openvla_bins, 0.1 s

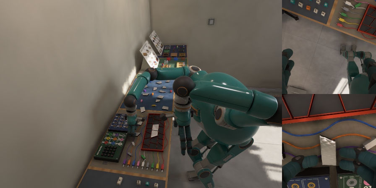R -43 244 1078, 9 86 50, -23 51 -83, 33, tips 0 -26 129, 12 24 131, -12 24 131. L 162 174 692, 8 85 52, -9 -51 85, 126, tips 0 75 145, 12 -74 147, -12 -74 147. Base. Camera 786, -8 -85 -52

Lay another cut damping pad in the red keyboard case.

128 132 130 128 130 129 67 128 128 128 128 128 128 128 128 128 128 128 128 128 128 128 255 128 128 128 128 128 128 128 128 128 128 128 128
